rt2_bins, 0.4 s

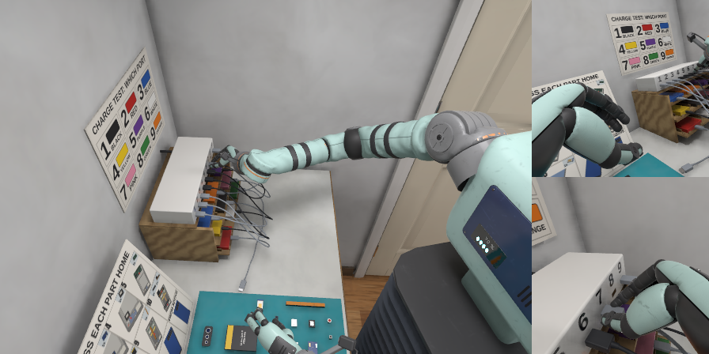R 518 -558 193, 76 -23 -60, -27 -96 3, 3, tips 14 28 104, 13 49 106, 5 38 53. L 452 -66 208, 3 -72 -69, -78 42 -47, 26, tips 13 -20 104, 18 -58 105, 4 -58 105. Base. Camera 509 192 875, -14 -69 -71, -98 19 0

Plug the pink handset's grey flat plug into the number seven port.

0 125 129 128 128 127 129 255 128 124 130 127 132 130 128 128 128 128 128 128 128 128 128 172 128 128 128 128 128 128 128 128 128 128 128 128
